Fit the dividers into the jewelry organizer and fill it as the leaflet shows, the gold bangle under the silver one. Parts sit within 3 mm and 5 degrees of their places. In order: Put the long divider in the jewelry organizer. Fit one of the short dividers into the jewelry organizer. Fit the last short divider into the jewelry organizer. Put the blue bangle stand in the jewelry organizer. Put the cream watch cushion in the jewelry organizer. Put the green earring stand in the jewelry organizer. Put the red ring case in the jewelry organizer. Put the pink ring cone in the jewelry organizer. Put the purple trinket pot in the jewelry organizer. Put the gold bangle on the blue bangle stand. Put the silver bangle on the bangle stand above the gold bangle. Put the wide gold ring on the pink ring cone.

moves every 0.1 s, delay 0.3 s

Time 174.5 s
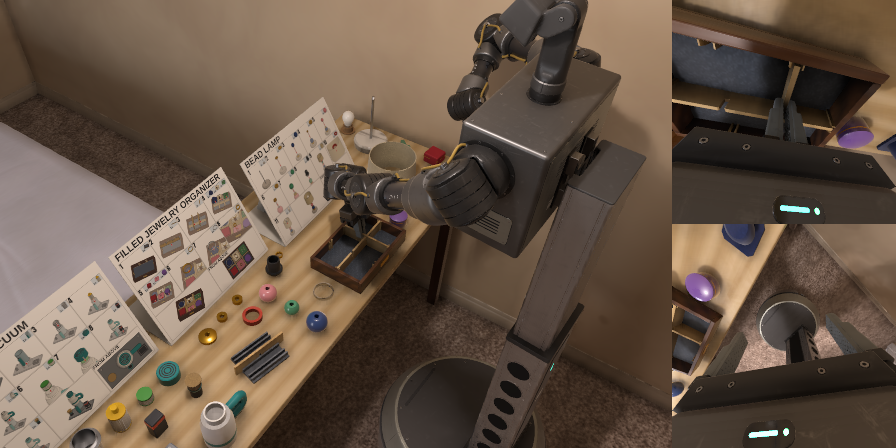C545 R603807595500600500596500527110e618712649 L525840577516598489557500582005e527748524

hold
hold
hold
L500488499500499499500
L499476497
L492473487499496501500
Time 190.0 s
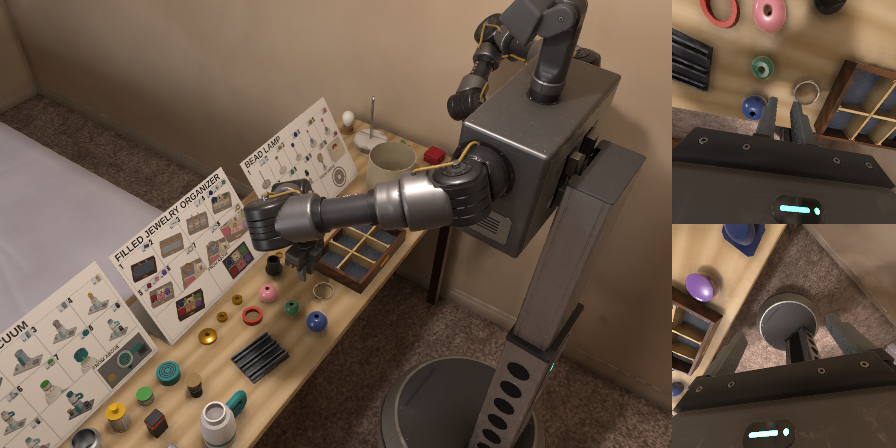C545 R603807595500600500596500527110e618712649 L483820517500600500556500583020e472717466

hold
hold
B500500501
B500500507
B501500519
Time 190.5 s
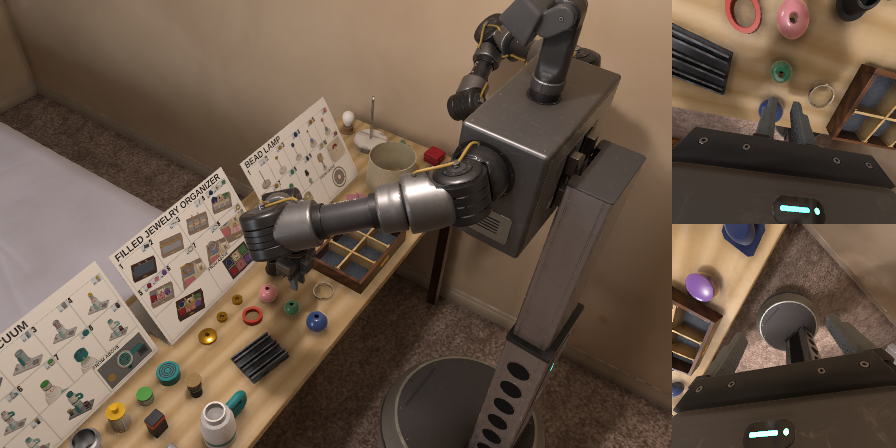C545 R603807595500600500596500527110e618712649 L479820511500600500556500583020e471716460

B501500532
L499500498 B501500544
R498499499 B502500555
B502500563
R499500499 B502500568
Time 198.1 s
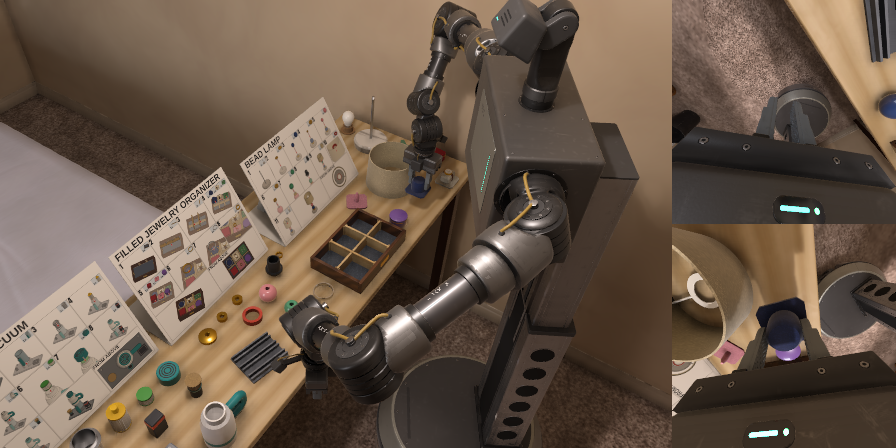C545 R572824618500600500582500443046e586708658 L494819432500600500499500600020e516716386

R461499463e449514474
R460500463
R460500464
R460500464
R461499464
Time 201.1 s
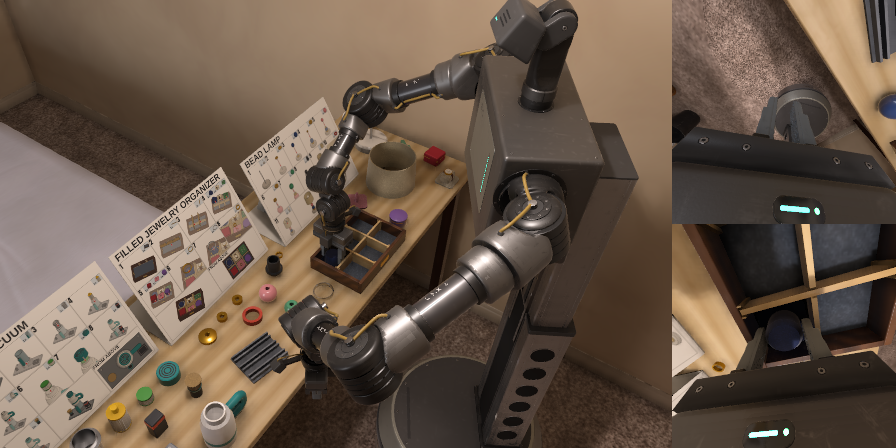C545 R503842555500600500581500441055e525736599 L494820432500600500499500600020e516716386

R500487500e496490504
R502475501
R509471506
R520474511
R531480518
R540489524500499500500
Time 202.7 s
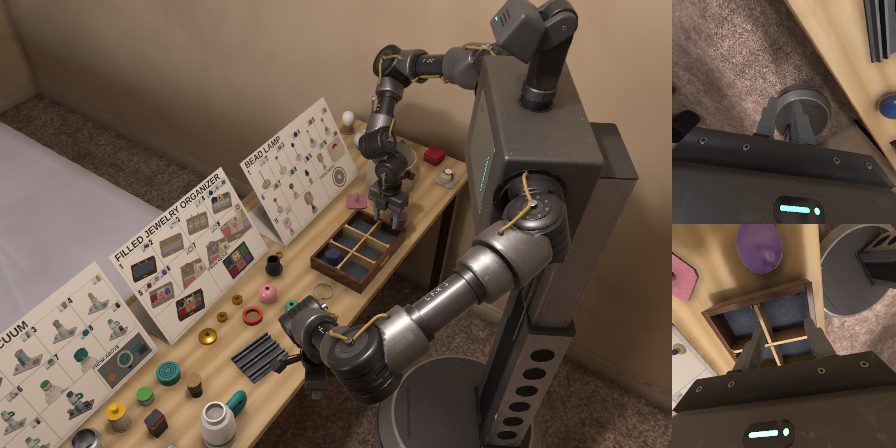C545 R546828581500600500581500442055e548727635 L494820432500600500499500600020e516716386

R537500537
R535500539
R532500541
R530500543500500500503
R528500544
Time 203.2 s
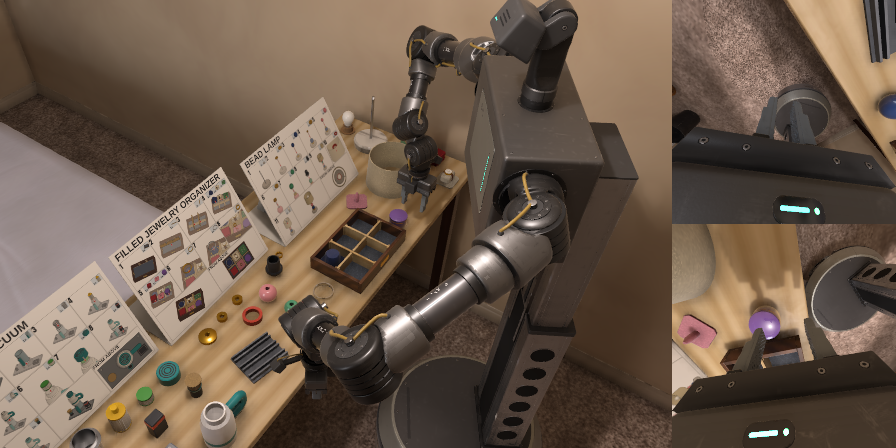C545 R568828599500600500582500442055e573719651 L494820432500600500499500600020e516716386

R527500544
R528500544
R528500544
R528500545500499501500
R527502544
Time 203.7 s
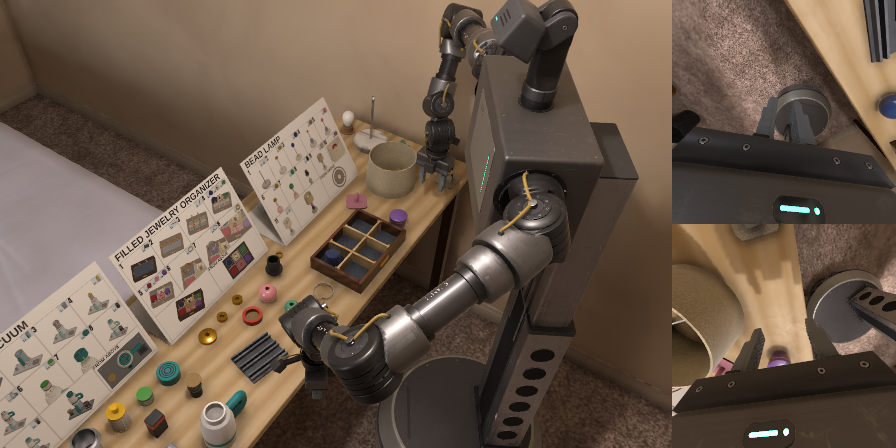C545 R584828623500600500582500443058e595706659 L494820432500600500499500600020e516716386

R524505539
R520508533
R513512521
R506513509
R502509503
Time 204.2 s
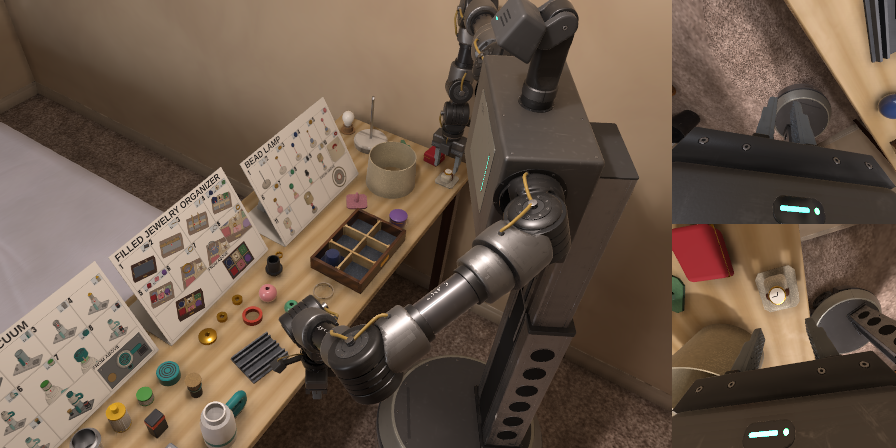C545 R598829645500600500582500443058e604698660 L494820432500600500499500600020e516716386

hold
hold
R501499500
hold
hold
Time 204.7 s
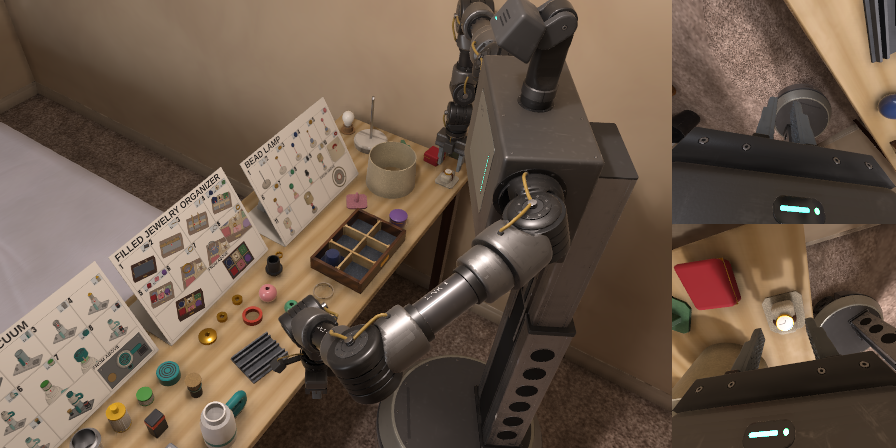C545 R602834653499600500582500443058e602702660 L494820432500600500499500600020e516716386

R500509500
R500518499
R499522499
R499521500
R500516500
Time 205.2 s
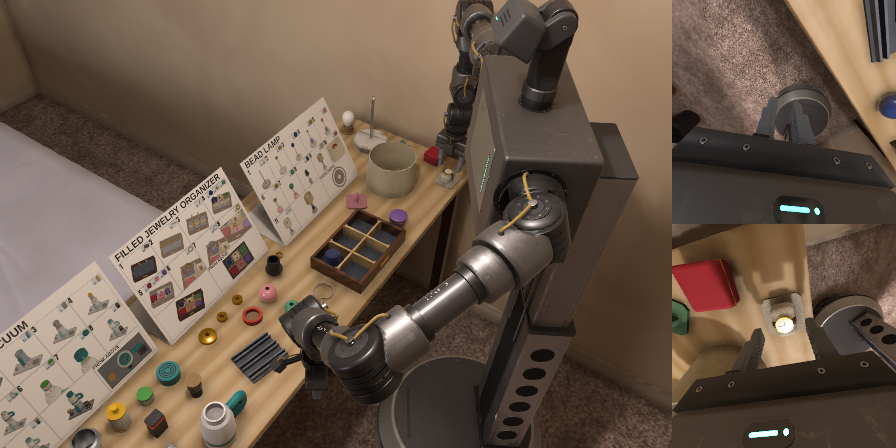C545 R603837653500600500582500443058e602703660 L494820432500600500499500600020e516716386

R500511500
R501506500
hold
hold
R499500499500500500472
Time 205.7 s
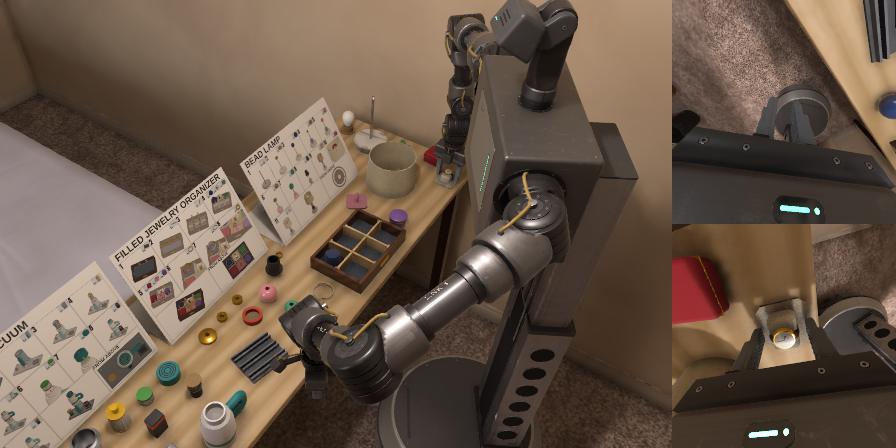C545 R602845653500600500582500443058e598713657 L494820432500600500499500600020e516716386

hold
hold
R500499500
hold
hold
R500500500500500500494
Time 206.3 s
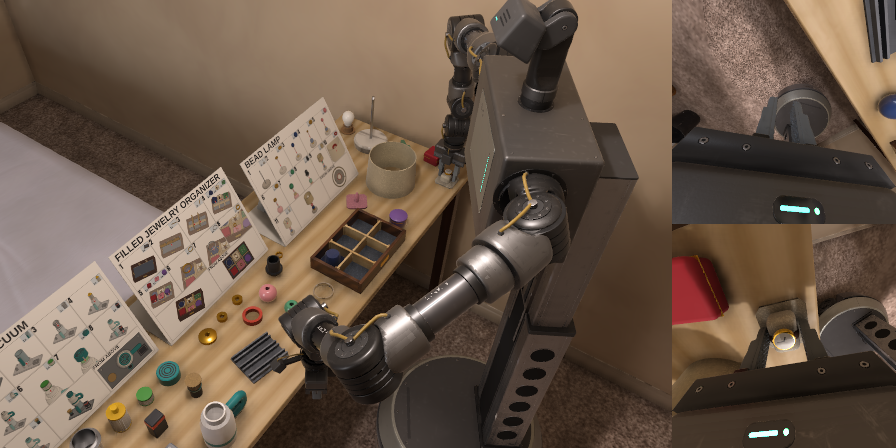C545 R602846653500600500582500443042e597713657 L494820432500600500499500600020e516716386

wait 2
R501487500
R500474499
R498465497
R494462491
R487467481
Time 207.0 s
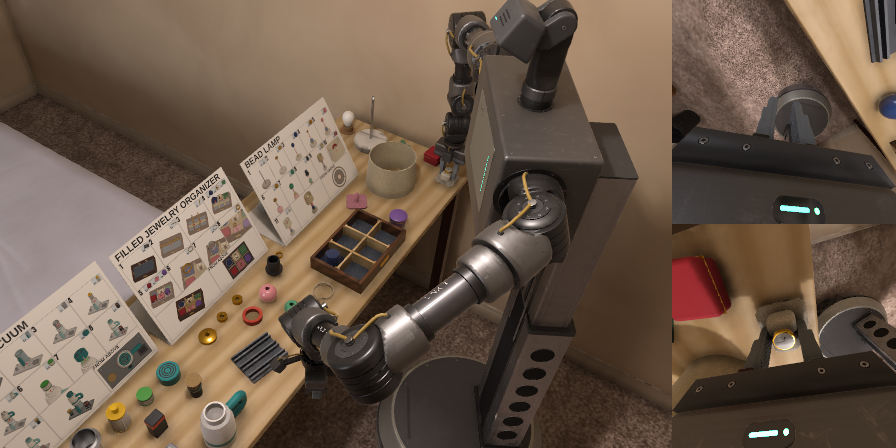C545 R602842653500600500582500443035e598711658 L494820432500600500499500600020e516716386

R479476471
R473486463
R471494460
R469498457
R470500458
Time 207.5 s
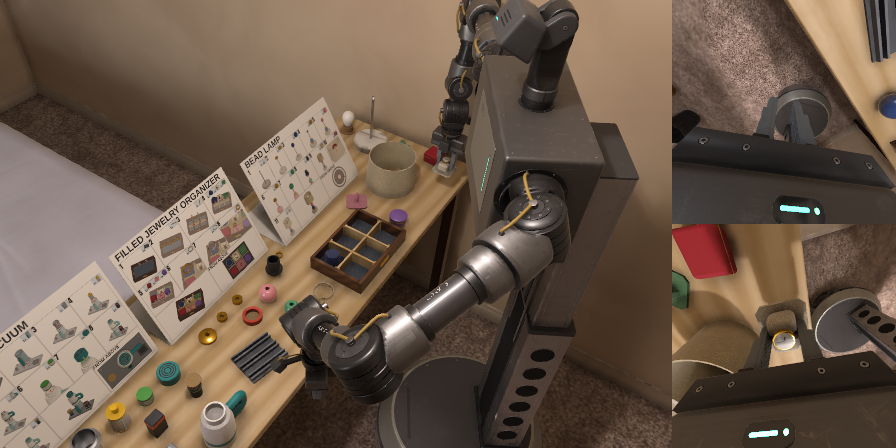C545 R595826643500600501582501443035e605696660 L494820432500600500499500600020e516716386

R470500458e472522496
R470500459
R469500458
R470500457500499499500
R469499458
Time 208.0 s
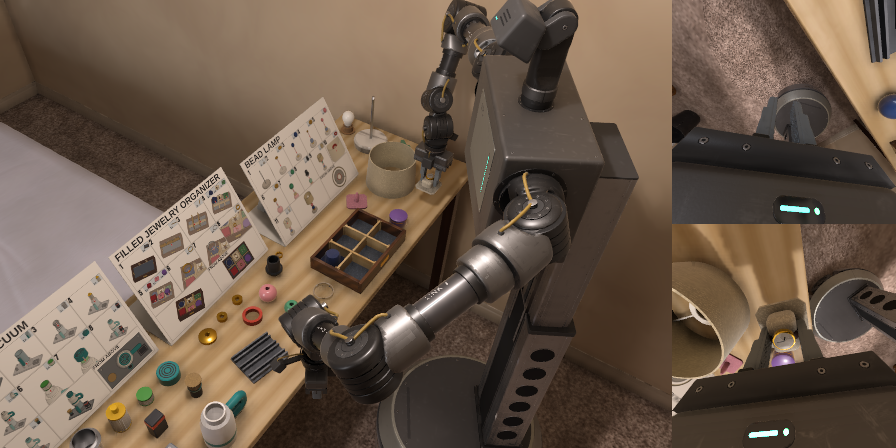C545 R579825620499600500582501443035e595704659 L494819432500600500499500600020e516716386

R469500460
R466500461e448522476
R464500463e447518472
R462500467e451513471
R459499469
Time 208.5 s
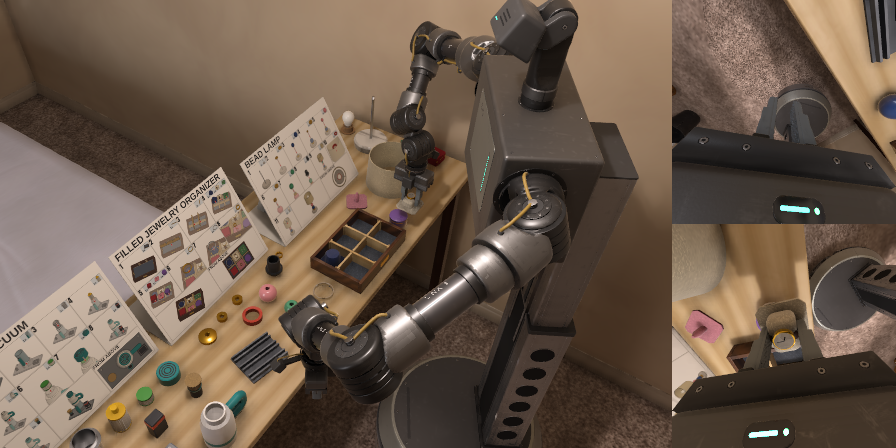C545 R562825597500600500583500444035e573719652 L494820432500600500499500600020e516716386

R456499473
R455500478
R453501482
R452502485
R456504487
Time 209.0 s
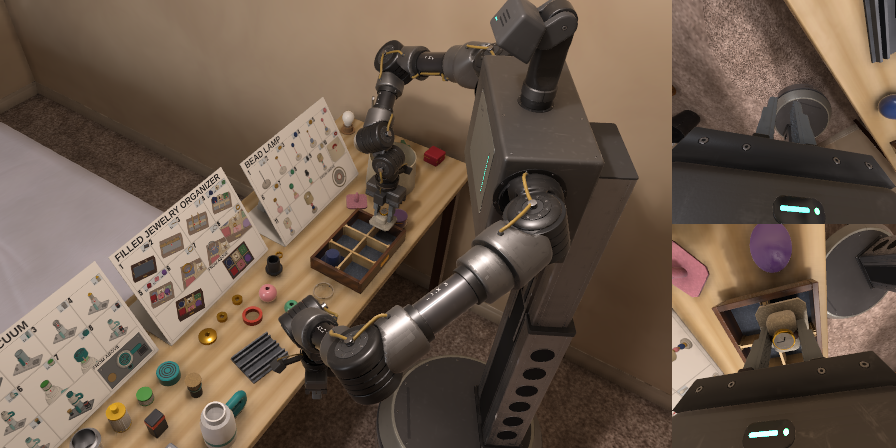C545 R542825581500600500583500444035e548725636 L494820432500600500499500600020e516716386

R464507489
R477511493
R489513497
R497509499
hold
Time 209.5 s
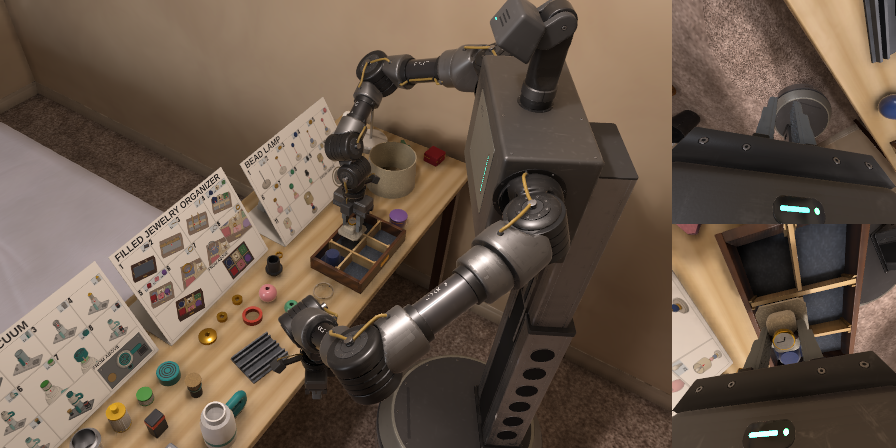C545 R516828572501600500583500444035e534726623 L494820432500600500499500600020e516716386

hold
hold
R500506501
R500512501
R501516500
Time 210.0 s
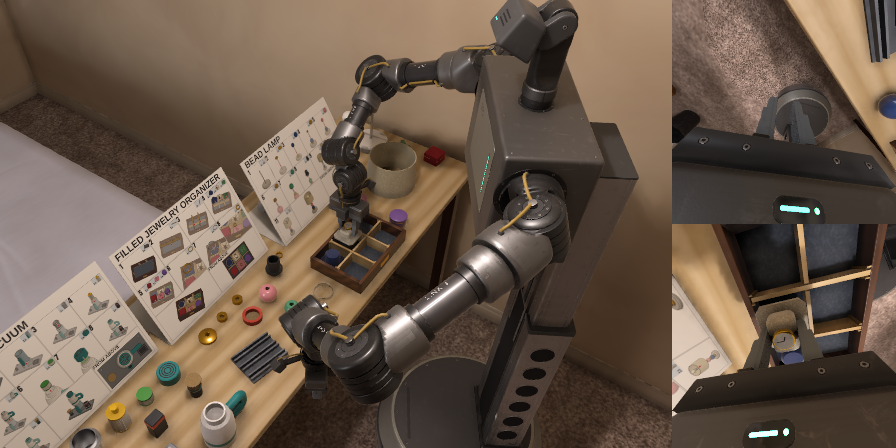C545 R515831572500600500583500444035e534729620 L494820432500600500499500600020e516716386

R501518500
R501517500
R499515500
R500512500
R500509500500500500510
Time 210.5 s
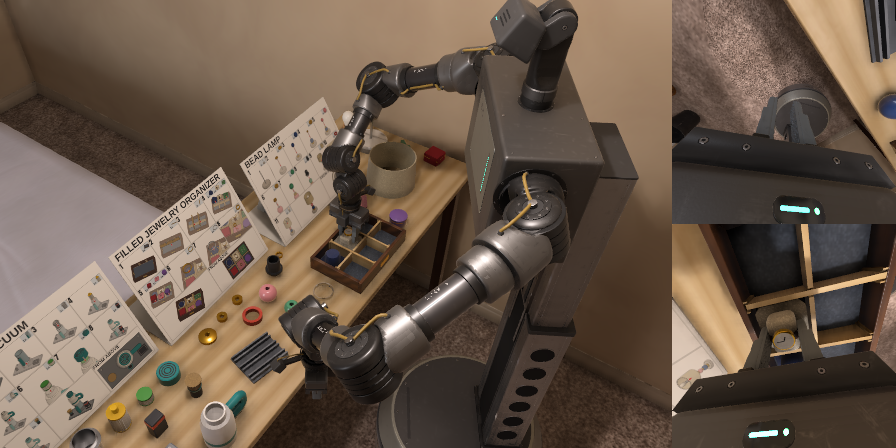C545 R515838572500600500583500444035e534732618 L494820432500600500499500600020e516716386

R500504500500500500508
hold
hold
hold
hold
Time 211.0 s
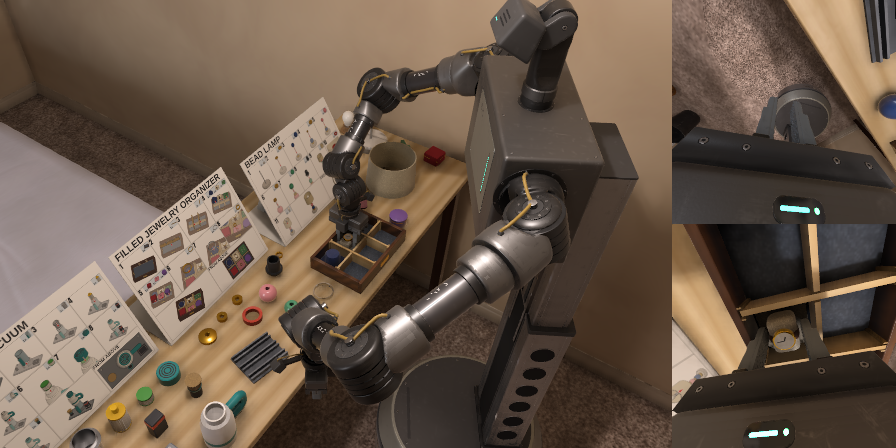C545 R515844572500600500583500444045e535736616 L494820432500600500499500600020e516716386

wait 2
R500488500
R501474501
R502461504500501500500e497476516
R504455510500502500500e499470521
R509457520500503500500
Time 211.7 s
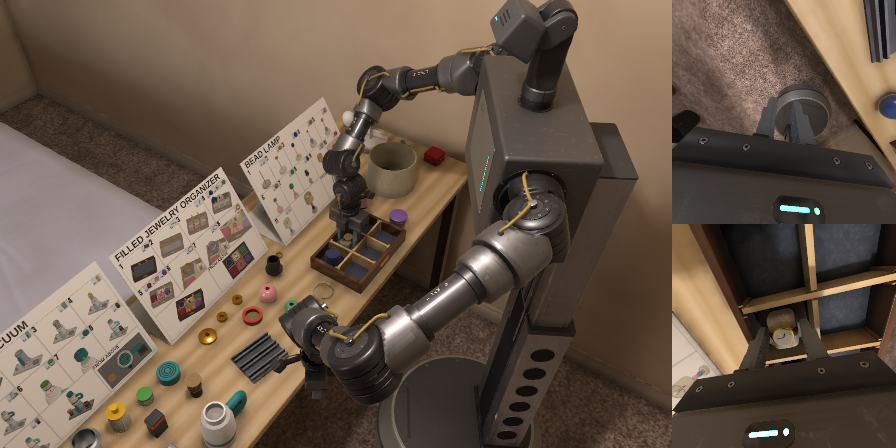C545 R515840572500600500583500444043e535735617 L494820432500600500499500600020e516716386

R513462529500505500503
R517470537500506499500
R519478543500507499505
R520484545500508500500
R521488547500508500500
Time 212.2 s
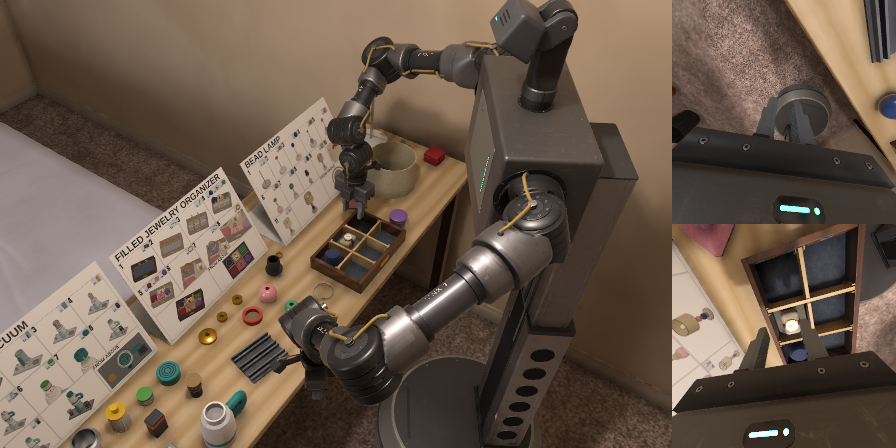C545 R519818582499600500579501439045e538720630 L494820432500600500499500600020e516716386

R522493547500508499500
R521496547500508499504
R521498548500508500500
R521499547500508500500
R522500547500508500500
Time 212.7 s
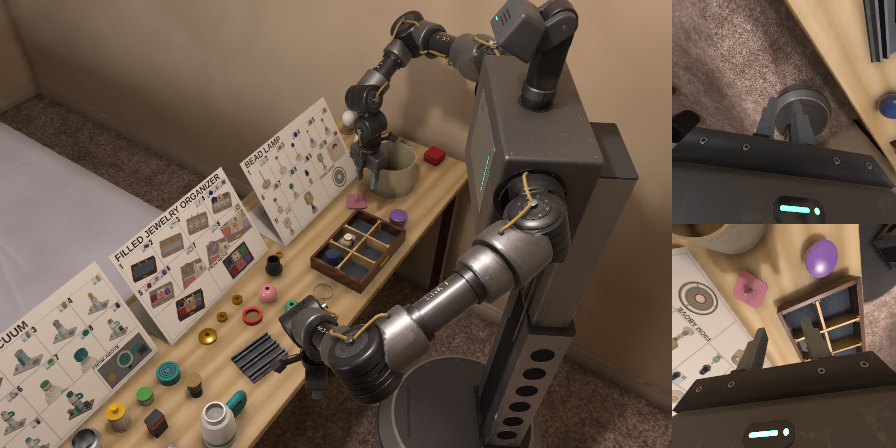C545 R530811607500600500569500428052e558710648 L494820432500600500499500600020e516716386

R521500547500508500505
R521500548500508500500
R521500548500508500500
R520500547500508500500
R521500547501508500503
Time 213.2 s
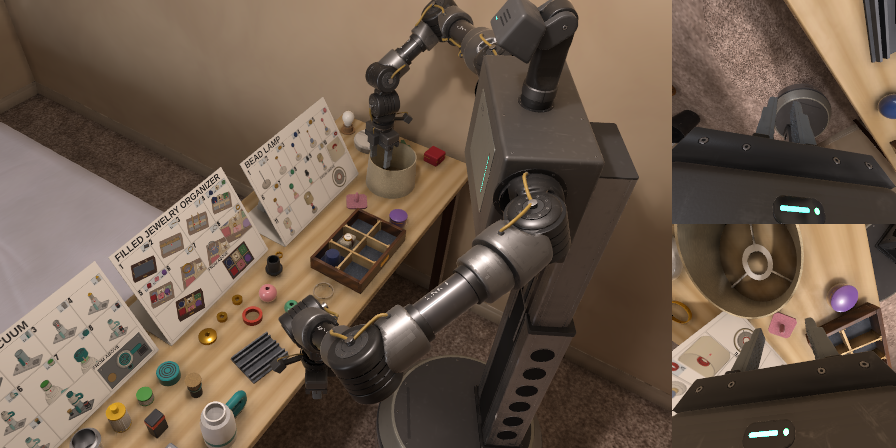C545 R542811633500600500558500418057e580703658 L494820432500600500499500600020e516716386

R521499548501509501500
R521500547500509500500
R522500548500508500500
R521500546500507500505
R521503546500508500500
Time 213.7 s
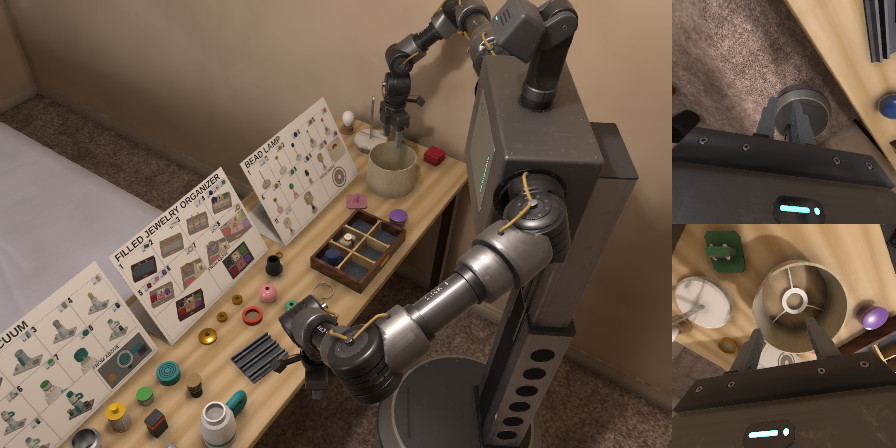C545 R553811660500600500544500410060e594697660 L494820432500600500499500600020e516716386

R520508545500508500500
R517518540501507500500
R513528531501505500500
R508538518501503500500e475528495
R503542506
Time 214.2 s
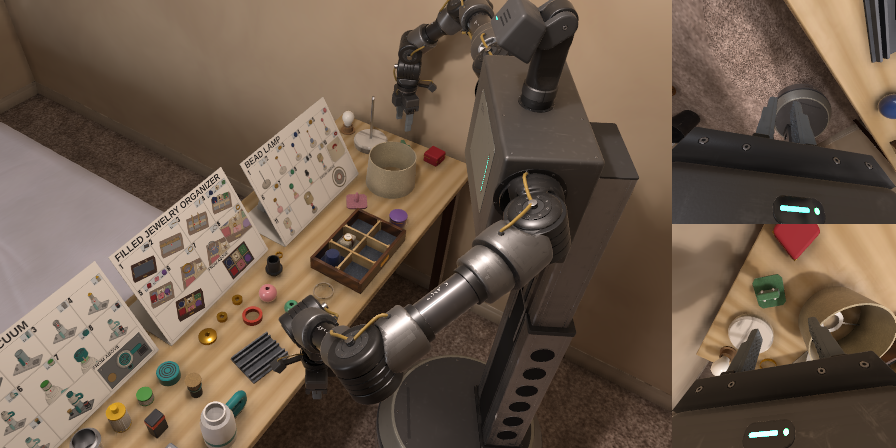C545 R564813685500600499530499405065e598696660 L494820432500600500499500600020e516716386

R499534501
R501525499
R501513498
hold
R500500500
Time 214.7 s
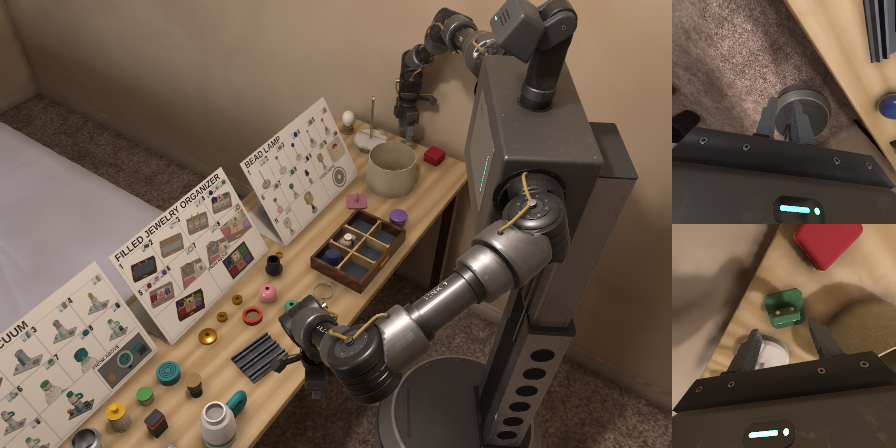C545 R567832692500600500526500404065e587711657 L494820432500600500499500600020e516716386

hold
R500502500
R500512499
R500521498
R500522498
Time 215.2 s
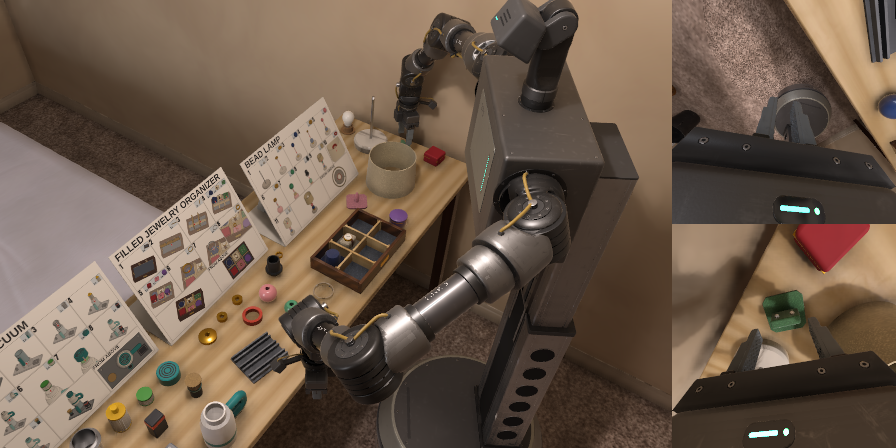C545 R567834692500600500526500404065e585714656 L494820432500600500499500600020e516716386

R501516500
R500509500
hold
hold
R500499500500500500475
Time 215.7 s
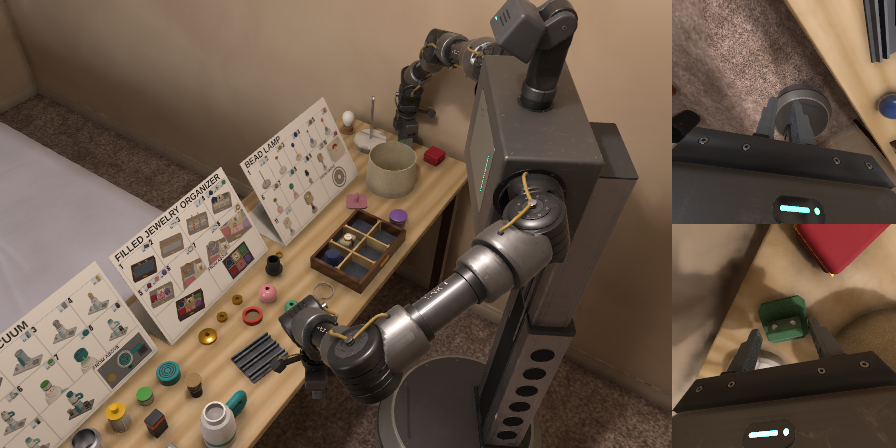C545 R568844691500600500526500404065e583723652 L494820432500600500499500600020e516716386

R500500500
hold
hold
hold
hold
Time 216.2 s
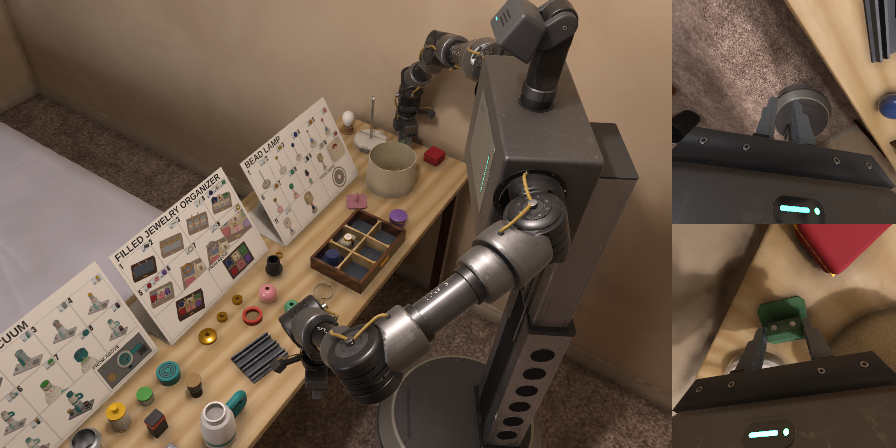C545 R567844691500600500526500404046e582724652 L494820432500600500499500600020e516716386

R500500500500500500494
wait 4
R500487500
R500473500
R501459500
R501452499
R501447500
R500447499
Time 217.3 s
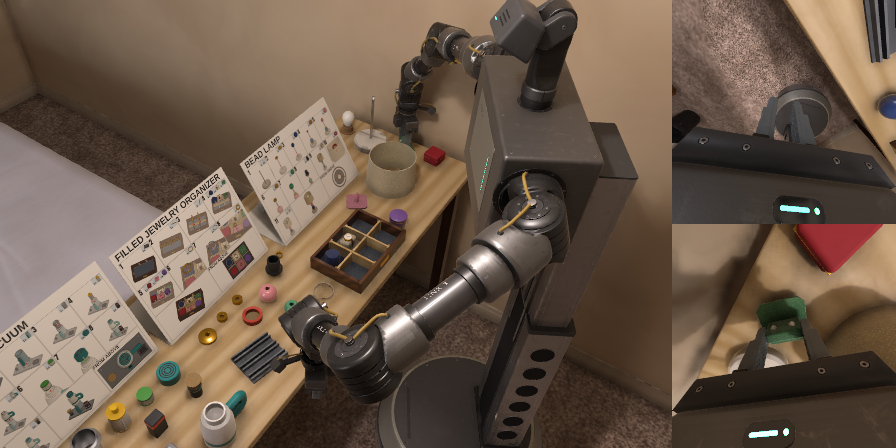C545 R567838692500600500526500404045e584717655 L494820432500600500499500600020e516716386

R499450496499501500500
R497454491499503500500
R491462479500506500500
R485473466500508499500
R481484456499510499500
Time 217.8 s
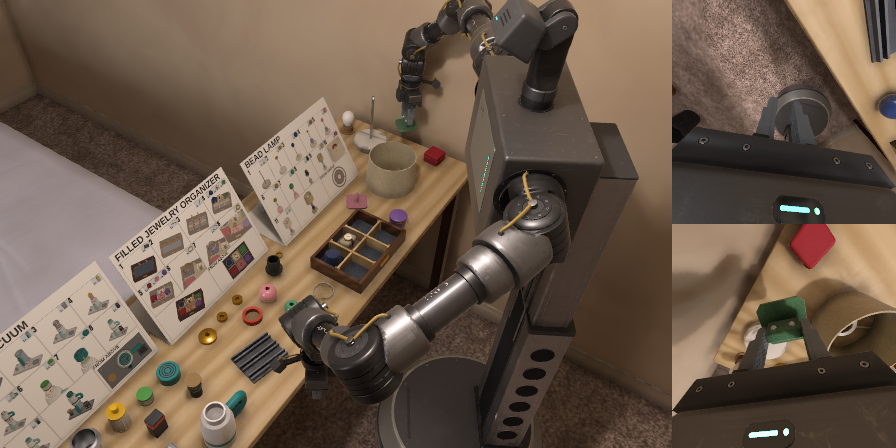C545 R567811691500600500526500403045e599695661 L494820432500600500499500600020e516716386

R480493452499511500500
R480498452500512500500
R480500452499512500500
R480500451499512500500
R480500452500512500500
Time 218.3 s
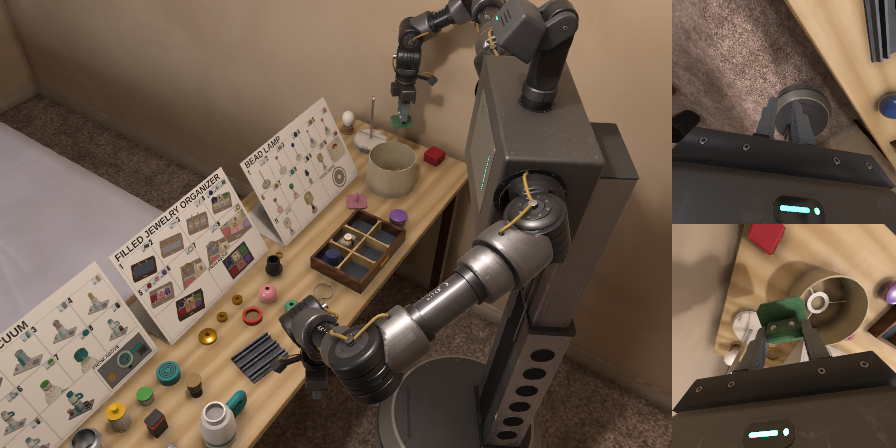C545 R561798674500600500512500401045e606689661 L494820432500600500499500600020e516716386

R480500451500512500500
R480500452499511500500
R480500451499511500500e466510497
R481501452500512499500
R480501452500512500500
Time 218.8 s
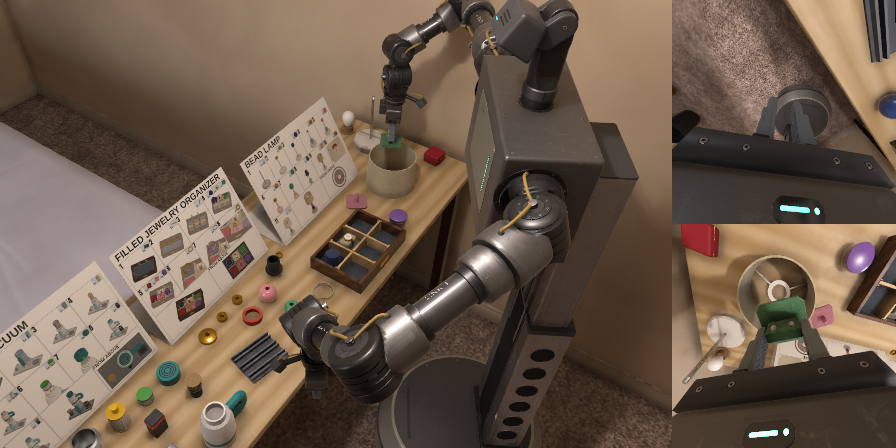C545 R549798645500600500487500401045e596693661 L494820432500600500499500600020e516716386

R481504451499512500500
R481507452499512500500
R481510454500511499500
R481515454500511500500
R482520457500510500500e455521473
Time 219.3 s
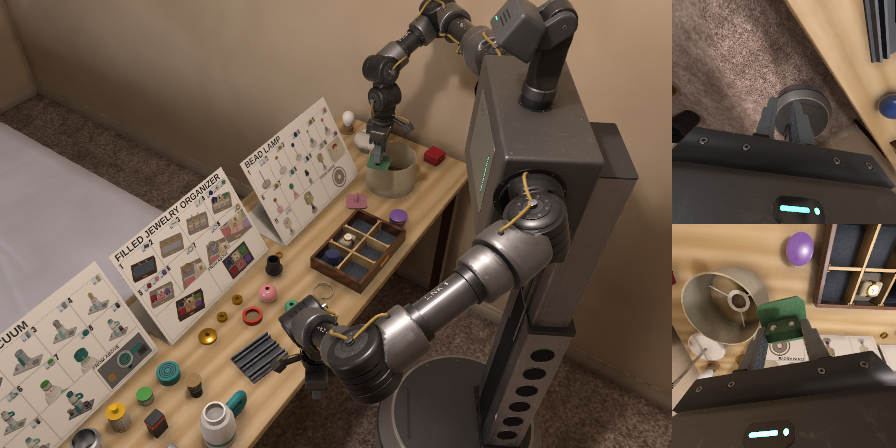C545 R539798621500600500468500405045e575700657 L494820432500600500499500600020e516716386

R485527463500509500500
R488533471500507500500
R493540481500505500500
R497542490
R499534497
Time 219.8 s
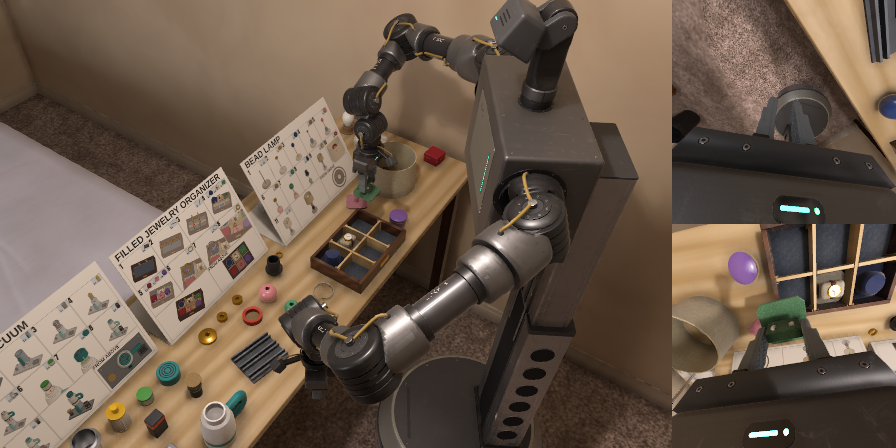C545 R528808595500600500448500415045e551712644 L494820432500600500499500600020e516716386

R500524501
R501512501500500501500
R501503500
R500500500
hold
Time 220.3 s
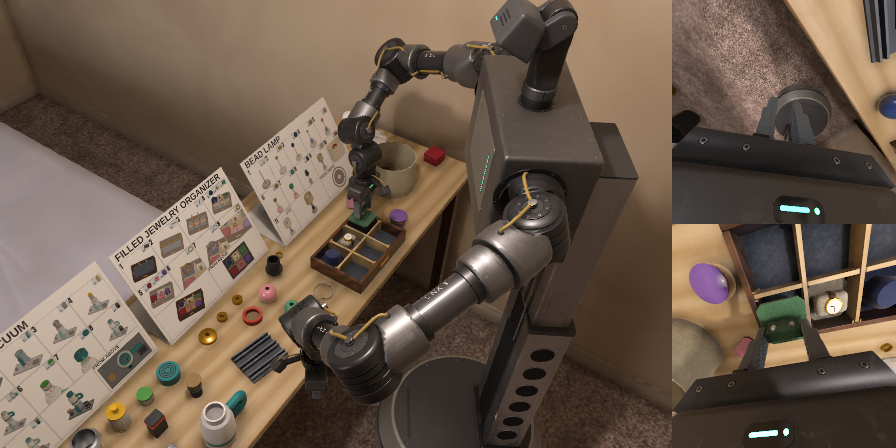C545 R526828589501600500444500417045e548725636 L494820432500600500499500600020e516716386

hold
R500505500
R499512500500499500500
R499516500
R500518500
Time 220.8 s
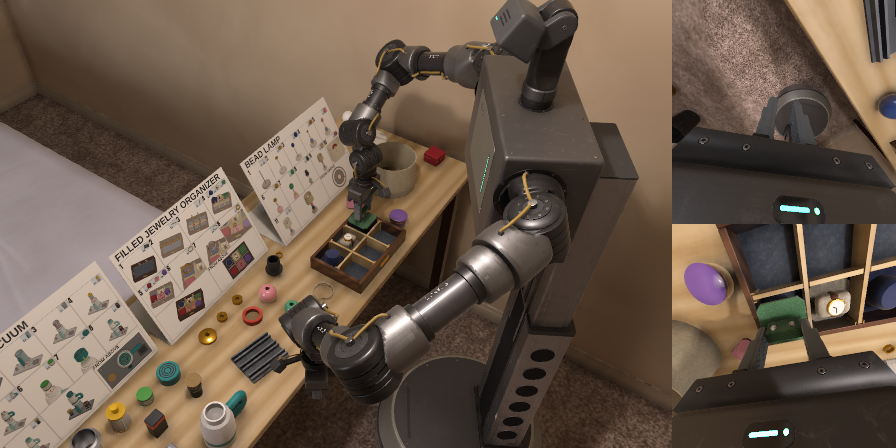C545 R526829589500600500444500417045e548726636 L494820432500600500499500600020e516716386

R501518500
R500515500
R500512500e498505496
R500509500500500500510e498503497
R500505500500500500505e499502498
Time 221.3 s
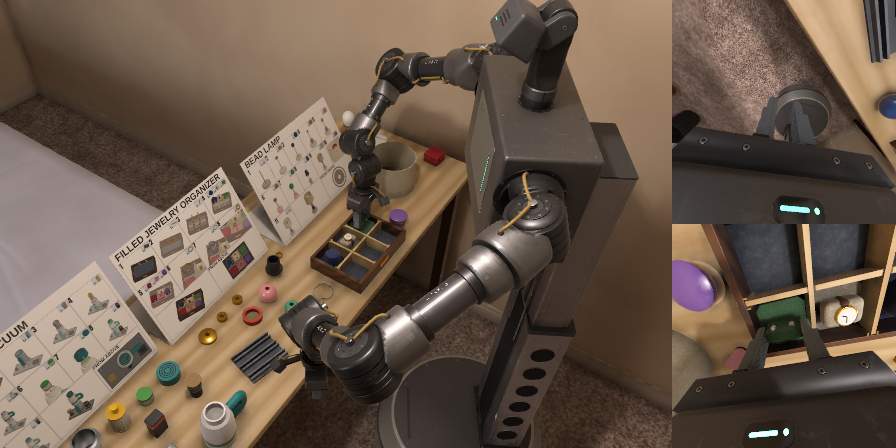C545 R526838589500600500445500417045e548730633 L494820432500600500499500600020e516716386

hold
hold
hold
hold
R500487500
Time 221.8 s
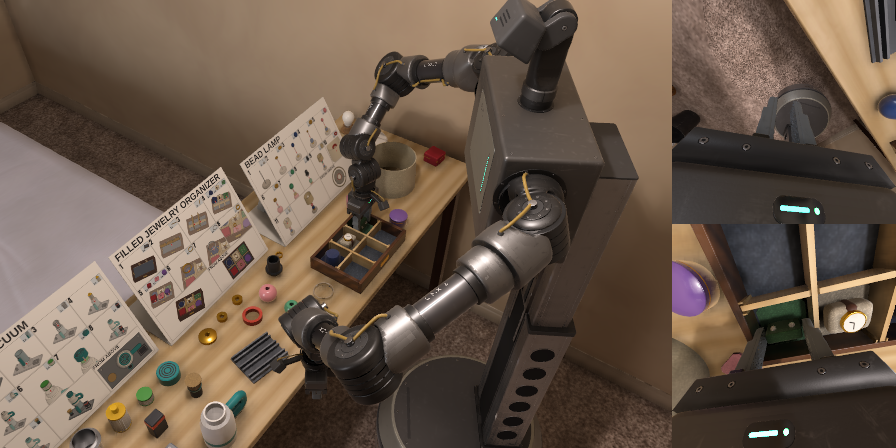C545 R526842589500600500445500417050e548732632 L494820432500600500499500600020e516716386

R503475501
R513473506
R525477511500500500504
R537484517
R545492521500500500507
R550497523
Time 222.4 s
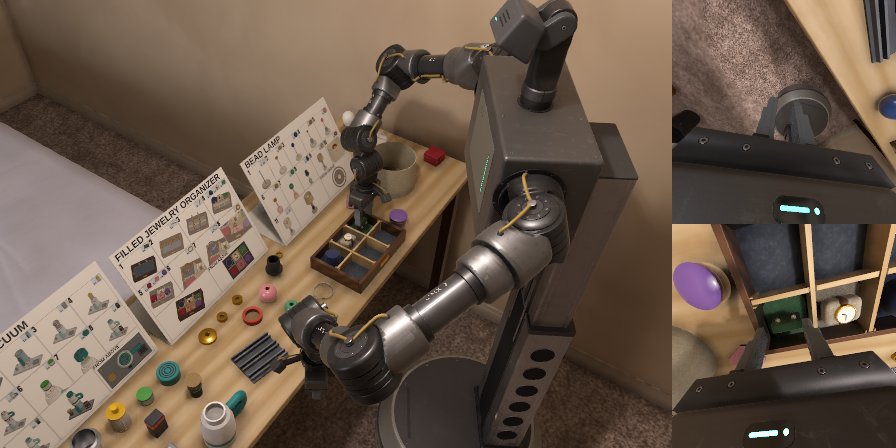C545 R527835590500600500445500417050e550727636 L494820432500600500499500600020e516716386

R550499523
R549500523
R548500524500499500505e539482518
R546500527500496500500
R543500531499492500503
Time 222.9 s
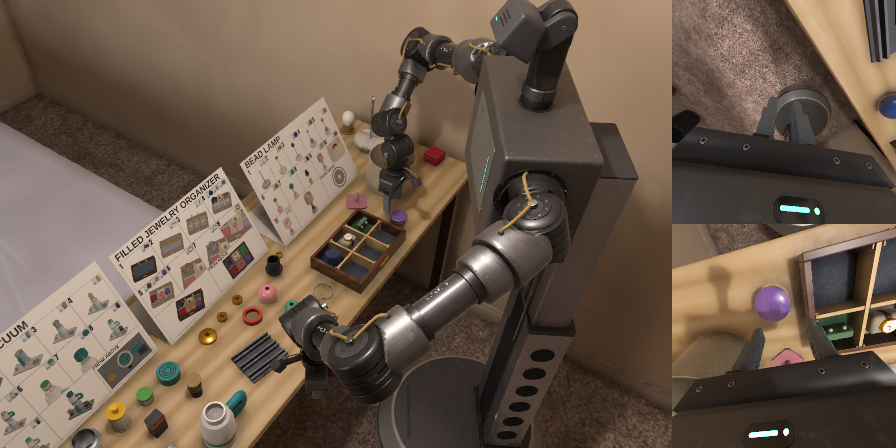C545 R552829602500600500445500417057e569721649 L494820432500600500499500600020e516716386

R539500536499487500500
R535500540500483500503
R529500544500479500500
R524500548500474500500
R517500549500470501500
